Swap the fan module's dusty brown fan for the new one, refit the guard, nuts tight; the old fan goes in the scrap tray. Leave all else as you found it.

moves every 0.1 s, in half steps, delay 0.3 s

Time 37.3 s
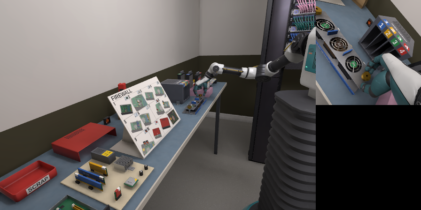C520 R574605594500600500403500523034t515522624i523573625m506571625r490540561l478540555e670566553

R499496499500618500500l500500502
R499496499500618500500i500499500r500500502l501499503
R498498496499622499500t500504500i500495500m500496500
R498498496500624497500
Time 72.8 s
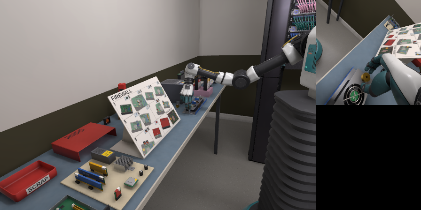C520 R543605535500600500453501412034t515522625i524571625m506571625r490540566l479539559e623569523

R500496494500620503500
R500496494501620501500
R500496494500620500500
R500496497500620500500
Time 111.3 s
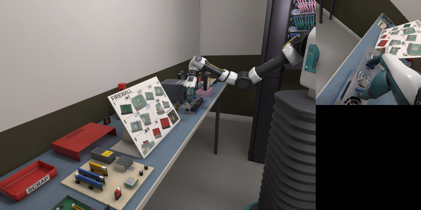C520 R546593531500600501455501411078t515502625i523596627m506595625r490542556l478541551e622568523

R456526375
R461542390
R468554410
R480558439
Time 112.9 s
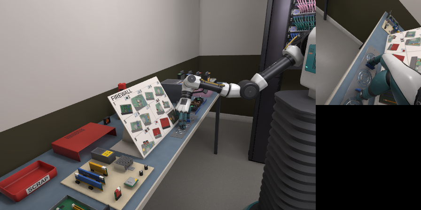C520 R531614491500600500455500411087t515497626i524599626m507599625r490542556l478542551e614571493

R503460500500502500500
R508448512500510500500t501502500
R515452532500522500500t500500498i500499499m500495500r501498510l501497509
R526460564500540500500t500505498i500492499
R536466591500556500500t499499499i500491499m500495500
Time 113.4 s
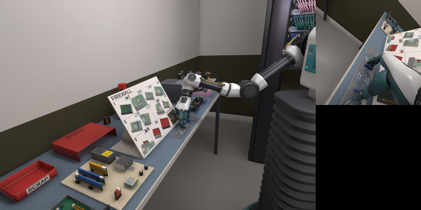C520 R531609491500600500454500411086t515498626i524600626m507599625r490542556l478542551e615571493

R544474612500570500500t500503499i500498499m500495500
R549478622500578500500t500502500i500501500m500499500
R549486625500580500500t500512500i500498500m500496500r500500499l500500499
R548488626500580500500t500502500i500499500m500499500r499500500l501500500
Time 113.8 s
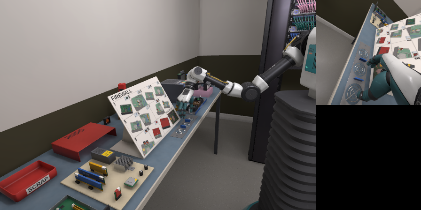C520 R536601506500600500429500430077t515501624i524591625m506594625r491540566l479539559e624579503

R550494628501582499500t500499500i500498500l501500500
R551498626501582499500r500500501l500500501
R546504619500578500500t500497500
R543508611501572501500
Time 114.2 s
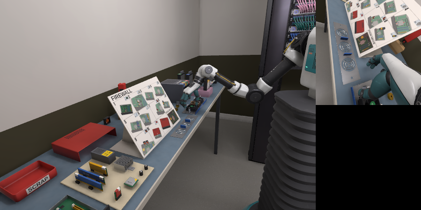C520 R546599533500600500402500479068t515507624i524591625m506590625r490540565l479539559e639584517

R535516587501556501500
R525520560500538500500
R515520532501524499500
R506516514501512499500
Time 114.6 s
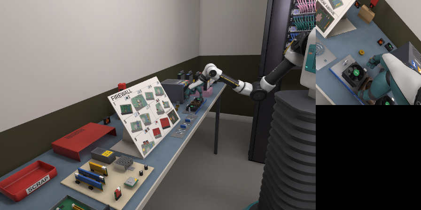C520 R555601557500600500405500532072t515504624i524591625m506591625r490540566l479539560e649584527

R503510503
hold
hold
hold
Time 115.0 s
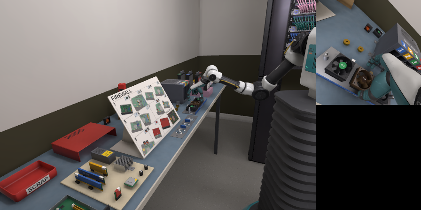C520 R558605564500600500411500546072t515503624i524591625m506591625r490540566l479539560e651584528

R501508496
R501520493t500506500i500494500m500494500
R501524493t500502500i500499500m500499500
R501516496t500510500i500496500m500495500r500500498l500500498
R500506497t500504500i500495500m500495500r499500500l500500499
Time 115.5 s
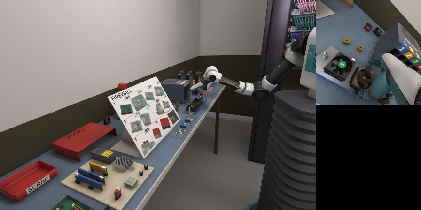C520 R558607564500600500411500545072t515503624i524591625m506591625r490540566l479539560e651585527

Rt500504500i500495500m500495500
Rt500503500i500495500m500499500r500500501
Ri500498500m500498500
Rt501512499i500494500m500494499r500500498l501500499
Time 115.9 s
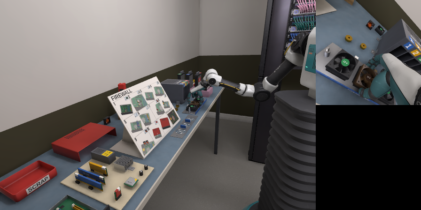C520 R558610563500600500411500545059t515511624i524585625m506585625r490540565l478539559e651585526

Rt501521497i499490499m500489498r500500497l501500497
Rt501523496i499489499m500489498
R503488497t501524496i499487499m499487498r500500497
R503470497r500500497l501501498
R501450496500504500500l501501498
R500434494500506500500r500500497l500501498
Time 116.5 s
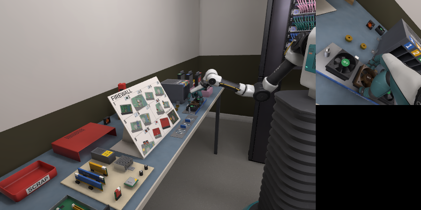C520 R558610563500600500411500545055t515513624i524583625m507583625r490540563l479539557e651585526

R496428483500518500500
R488426468500536500500r500501497l500500498
R485430451500554500500
R481428443500562500500r500501498l500501498
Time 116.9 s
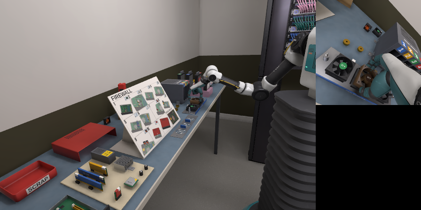C520 R558601563500600500413500548054t515513624i523582625m506583625r490540560l479540554e647583526

R483436447501560499500
R486448458501548499500
R493466472501532499500r500501499l500501499
R496478483500520500500
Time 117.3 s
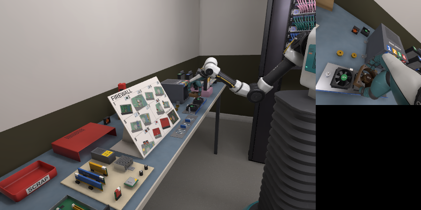C520 R554587553500600499436500577054t515513624i523582625m506583625r490541557l479541552e631582510

R499486489500510500500
Rr499502499
hold
R500496497500500500500
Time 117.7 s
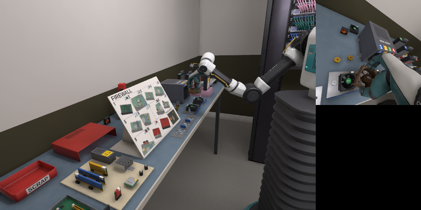C520 R552581549500600500454500589054t515513624i523582625m506583625r490542556l478542551e624579503

hold
B499500500
B493502500
B482506500
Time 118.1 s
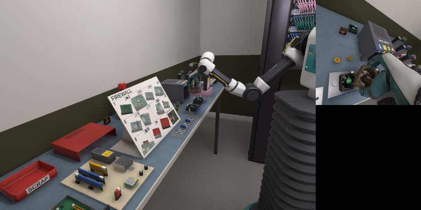C520 R552581548500600500454500589054t515513624i523582625m506583625r490543556l478542551e624579503

B470511500
B458515500
B449517500
B442519500
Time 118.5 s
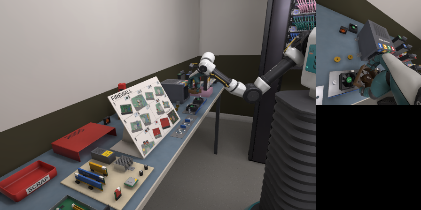C520 R556581547501600499454501589054t515513624i523582625m506583625r490543556l478542551e631579499

B440520500
B441520500
B443519500
B450517500
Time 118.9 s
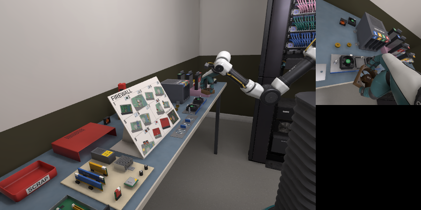C520 R578580534500600500454500589054t515513624i523582625m506583625r490543556l478542551e653579488

B459514500
B469511500
B482506501
hold
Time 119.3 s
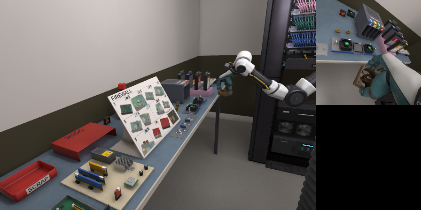C520 R600580523500600500454500589054t515513624i523582625m506583625r490543556l478542551e673578477

B504501503
B509503505
B513505509
B517507513
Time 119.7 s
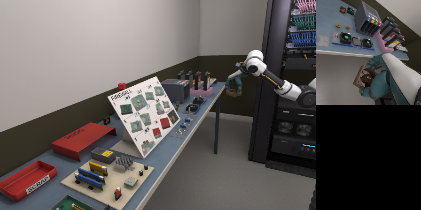C520 R605580520500600500454500589054t515513624i523582625m506583625r490543556l478542551e676578475

B522509517
B526511520
B530512523
B534514525
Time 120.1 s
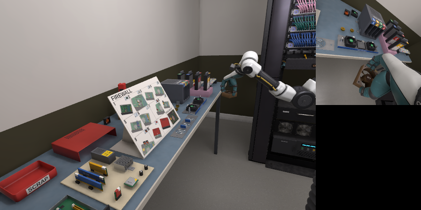C520 R595581515500600500451500587054t515513624i523582625m506583625r490543556l478542551e667578471

B538515528
B540517531
B543518533
B545519535
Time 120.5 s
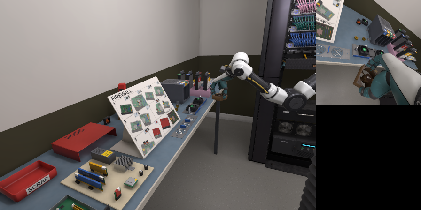C520 R575581502500600500446500584054t515513624i523582625m506583625r490543556l478542551e648578463

B548520536
B549521537
B551521538
B551521539
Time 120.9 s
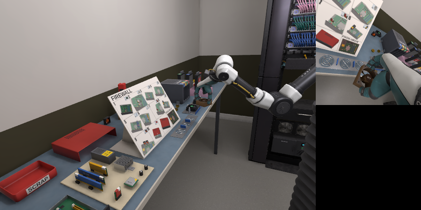C520 R547581482500600500437500578054t515513624i523582625m506583625r490543556l478542551e623578449

B551522540
B551522539
B551521539
B550521538
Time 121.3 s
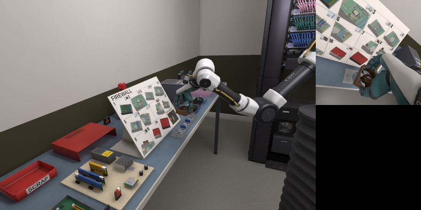C520 R518581455500600500429500570054t515513624i523582625m506583625r490543556l478542551e597578431

B548521537
B546519535
B544518533
B542517531
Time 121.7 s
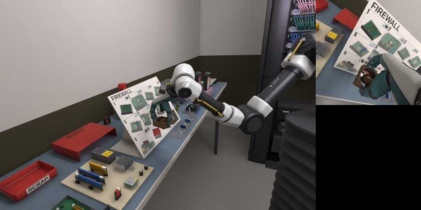C520 R492581425500600500421500562054t515513624i523582625m506583625r490543556l478542551e573579411

B539516530
B536515528
B532513524
B528512521
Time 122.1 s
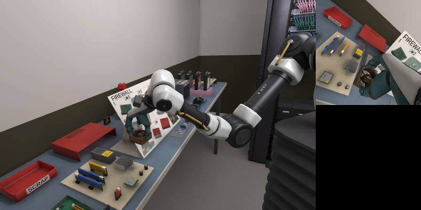C520 R475581400500600500416500555054t515513624i523582625m506583625r490543556l478542551e560579396

B524510518
B520508515
B515505511
B510504508
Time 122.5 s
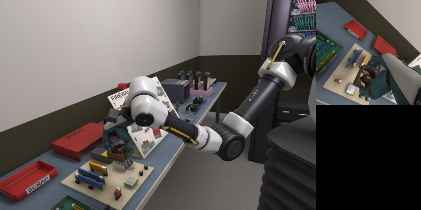C520 R460581376500600500412500548054t515513624i523582625m506583625r490543556l478542551e544579378

B506502505
B503499502
B507491500
B514480499
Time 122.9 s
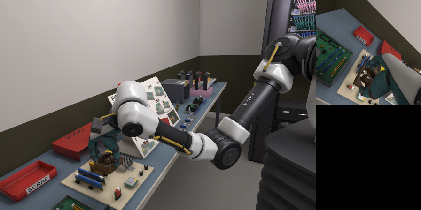C520 R455581366500600500411500545054t515513624i523582625m506583625r490543556l478542551e540579372

B522469499
B528460500
B534453500
B537450500
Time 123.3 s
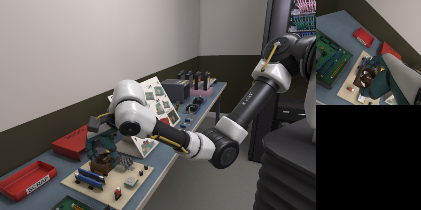C520 R451580368500600500411500545054t515513624i523582625m506582625r490543556l478542551e532579376

B537449499
B536450499
B533454499
B529460500
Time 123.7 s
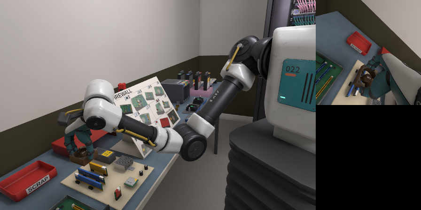C520 R427581381500600500411500545054t515513624i523582625m506582625r490543556l478542551e509578388

B523468500
Rt500524496m501488498 B516478500
B508489500
hold
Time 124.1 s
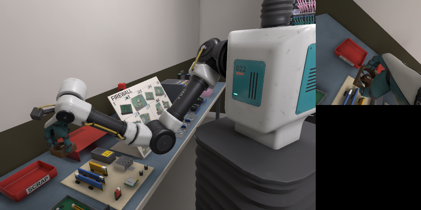C520 R407581392500600500411501545054t515513624i523582625m506582625r490543556l478542551e490579397

hold
hold
hold
Rt503524496m499487497
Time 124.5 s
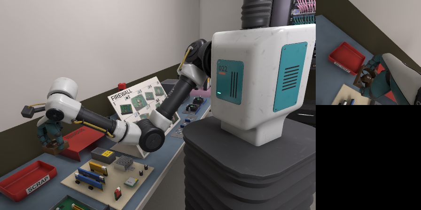C520 R402580394500600500411500545054t514513624i524582625m507583626r490543556l478542551e488579399

hold
hold
hold
hold
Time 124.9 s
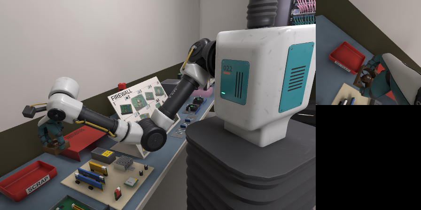C520 R402581394500600500411500545054t514513624i524582625m507583625r490543556l478542551e487578400

hold
R487506496
R467518495
R440532489
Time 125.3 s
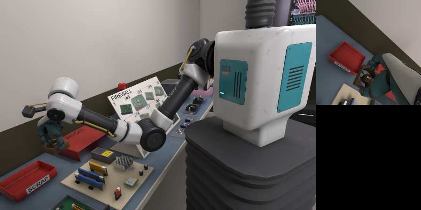C520 R402581394500600500411500545054t515513624i524582625m507582625r490543556l478542551e487579399

R423544484500502500500
R413552481
R414550482
R425542484500502503500
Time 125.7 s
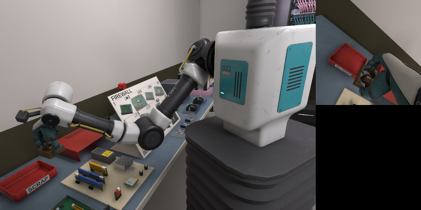C520 R393586392501600500411501545054t515513624i524582625m507582625r490543556l478542551e482574399

R443532489
R461520492
R477508496
R491502498
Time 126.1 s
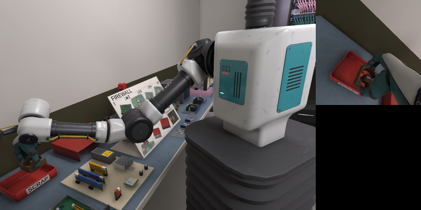C520 R377597389501600500411501547054t515513624i524582625m507582625r490543556l478542551e474563395

hold
hold
hold
R505512497
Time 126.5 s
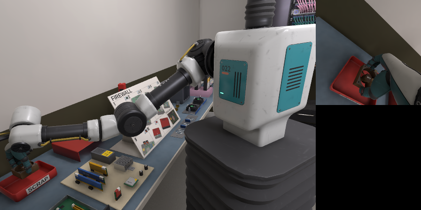C520 R372599388501600500412500547054t515513624i524582625m507582625r490543556l478542551e472560394

R508528494500502500500
R510540495500502500500
R505536497
R504530498
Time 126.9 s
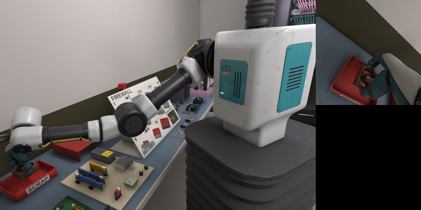C520 R372603388500600500412500547054t515513624i524582625m507582625r490543556l478542551e473561394

R504520498t502518497i499490499m500491498
R504510498t501506500i500497500m500497500
R503506500t500499500i500501500m500501500
R503500500t499497500i500503500m500503500
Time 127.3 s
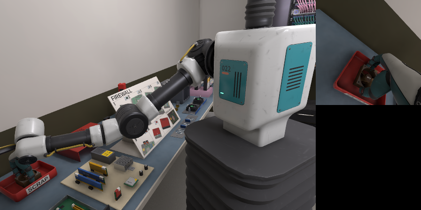C520 R373610388500600500412500547054t515513624i524582625m507583625r490543556l478542551e473562394

Rt500496500i500505500m500505500
Rt500497500
Rt500497500i500501500m500501500r500499502l500499501
Rr501496504l501497503
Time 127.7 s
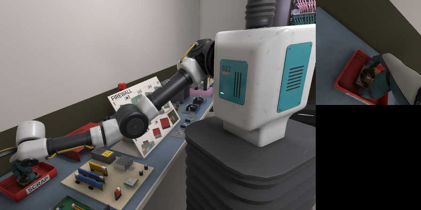C520 R373611388500600500412500547061t515509625i524585626m507585625r490543556l478542551e473562394

Rt500499500r500499505l500499504
Rr500499503l500499503
R503486500r500500502l500500502
R503466500r500500502l501500502
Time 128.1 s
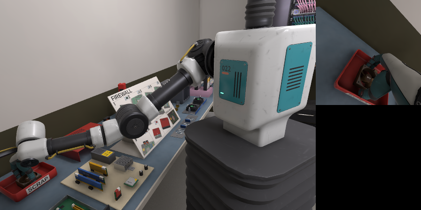C520 R373611388500600500412500547065t515507625i524587626m507587625r490541559l478540554e473562394

R507440501503496500500t500496500i500504500m500504500r500500502
R513414504507490498500r500500502l500500502
R520394507513484498500t500497500i500503500r500500502l500500502
R525374511518478498500r500500502
